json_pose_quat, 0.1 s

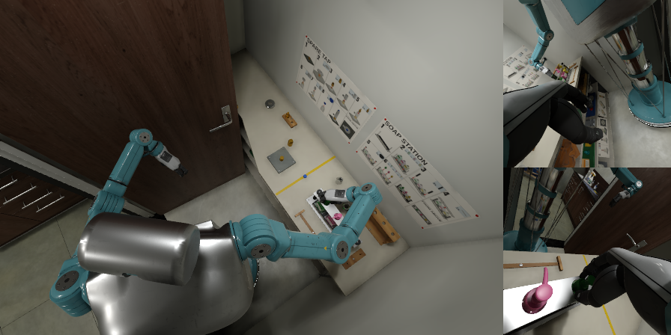R 123 -605 989, 2 3 -100, 55 84 4, 22, tips 15 28 125, 24 66 126, 7 65 126. L 432 4 1070, -2 -2 -100, 71 71 -3, 45, tips 16 -17 125, 24 -76 126, 6 -77 126. Base. Camera -44 -221 2169, 34 -8 -94, -28 -96 -2
{"right": {"position": [0.123, -0.605, 0.989], "rotation": [0.005, 0.286, 0.958, 0.018], "gripper": 0.022, "thumb": [0.015, 0.028, 0.125], "index": [0.024, 0.066, 0.126], "middle": [0.007, 0.065, 0.126]}, "left": {"position": [0.432, 0.004, 1.070], "rotation": [0.007, -0.383, -0.923, 0.015], "gripper": 0.045, "thumb": [0.016, -0.017, 0.125], "index": [0.024, -0.076, 0.126], "middle": [0.006, -0.077, 0.126]}, "base": [0.000, 0.000, 0.000]}

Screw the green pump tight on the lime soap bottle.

{"right": {"rotation": [0.007, 0.398, 0.917, 0.016], "thumb": [0.015, 0.029, 0.124], "index": [0.024, 0.064, 0.125], "middle": [0.007, 0.064, 0.125]}, "left": {"position": [0.431, 0.004, 1.070], "gripper": 0.044, "thumb": [0.015, -0.017, 0.125]}}
